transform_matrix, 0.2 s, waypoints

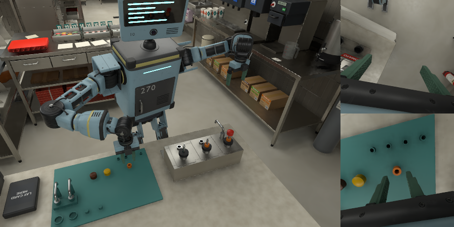R 363 -311 63, 0 0 -100, 22 98 0, 39. L 341 383 297, 0 0 -100, 0 100 0, 110. Base. Camera 1089 -547 906, -67 44 -60, 54 84 2
right matrix: -0.976 0.217 0.002 0.363 0.217 0.976 0.002 -0.311 -0.001 0.002 -1.000 0.063; gripper: 0.039
left matrix: -1.000 -0.002 -0.002 0.341 -0.002 1.000 -0.001 0.383 0.002 -0.001 -1.000 0.297; gripper: 0.110
base: 0.000 0.000 0.000

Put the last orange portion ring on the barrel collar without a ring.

right matrix: -0.975 0.224 0.002 0.363 0.224 0.975 -0.001 -0.311 -0.002 0.000 -1.000 0.063
left matrix: -1.000 -0.002 0.000 0.342 -0.002 1.000 -0.001 0.383 0.000 -0.001 -1.000 0.296
base: -0.001 0.000 0.000
